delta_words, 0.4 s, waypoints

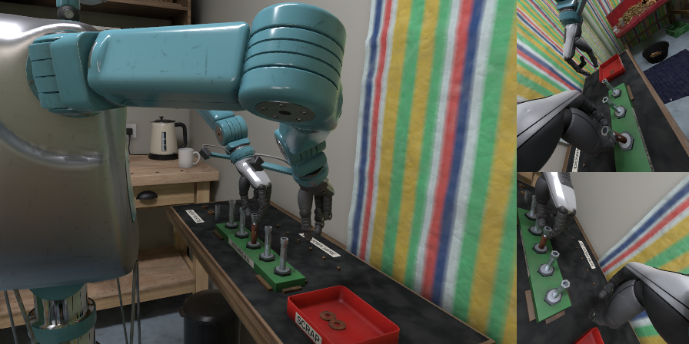R 121 276 738, 1 100 0, 57 -1 82, 13, tips 15 27 125, 15 67 126, 7 43 74. L 1 304 913, 0 100 0, -74 0 67, 10, tips 16 -29 124, 16 -64 126, 7 -45 63. Base. Camera 422, 1 21 98, 100 -4 0

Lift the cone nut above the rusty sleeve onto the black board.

R right 0 open 1t500500500i500500500m500500500 L right 2 up 1 cw 23 open 2t500501500i499498500m500500507 B500500500
